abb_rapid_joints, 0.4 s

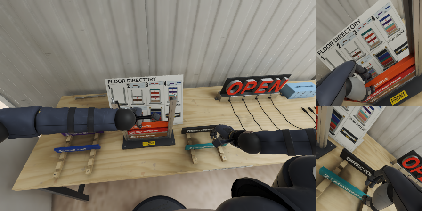R joints 69 93 -122 132 1 -46 97, 330 -382 89, 0 0 -100, 98 -20 0, 24, tips 15 27 124, 24 66 125, 6 67 125, -10 40 66, -22 39 59. L joints 83 18 -108 108 38 -68 95, 483 -42 159, -2 -7 -100, -97 23 0, 6, tips 14 -37 125, 21 -58 125, 7 -57 124, -9 -33 65, -21 -40 53. Torso joints 731. Base. Head -17 49. Camera 125 -23 699, 63 -19 -76, -29 -96 0
T_ROB_R: MoveAbsJ [69.4,93.2,-121.9,131.8,0.8,-46.2,97.1], vmax, fine, tool0;
T_ROB_R: g_MoveTo 24.3;
T_ROB_R: Set_thumb [14.9,27.1,124.5];
T_ROB_R: Set_index [23.8,66.2,125.5];
T_ROB_R: Set_middle [6.1,66.7,125.2];
T_ROB_R: Set_ring [-10.2,39.9,66.4];
T_ROB_R: Set_little [-21.5,39.3,59.2];
T_ROB_L: MoveAbsJ [83.0,17.7,-107.9,108.2,37.8,-67.5,95.0], vmax, fine, tool0;
T_ROB_L: g_MoveTo 5.7;
T_ROB_L: Set_thumb [14.3,-36.7,124.5];
T_ROB_L: Set_index [21.2,-57.6,125.4];
T_ROB_L: Set_middle [6.7,-57.1,124.2];
T_ROB_L: Set_ring [-9.3,-33.4,65.2];
T_ROB_L: Set_little [-21.0,-39.9,53.2];
Set_torso [730.6];
Set_base [0.0,0.0,0.0];
Set_head [-16.9,49.0];

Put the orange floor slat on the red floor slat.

T_ROB_R: MoveAbsJ [69.4,93.2,-121.9,131.8,0.9,-46.1,97.1], vmax, fine, tool0;
T_ROB_R: g_MoveTo 24.5;
T_ROB_R: Set_thumb [14.9,27.2,124.5];
T_ROB_R: Set_index [23.8,66.7,125.4];
T_ROB_R: Set_ring [-10.3,39.3,65.9];
T_ROB_R: Set_little [-21.3,39.6,59.1];
T_ROB_L: MoveAbsJ [81.2,17.3,-108.5,106.9,35.7,-66.8,95.5], vmax, fine, tool0;
T_ROB_L: g_MoveTo 0.0;
T_ROB_L: Set_thumb [19.5,-73.0,105.6];
T_ROB_L: Set_index [20.5,-38.8,116.6];
T_ROB_L: Set_middle [4.8,-39.2,114.2];
T_ROB_L: Set_ring [-9.4,-33.6,65.0];
T_ROB_L: Set_little [-20.8,-39.8,53.4];
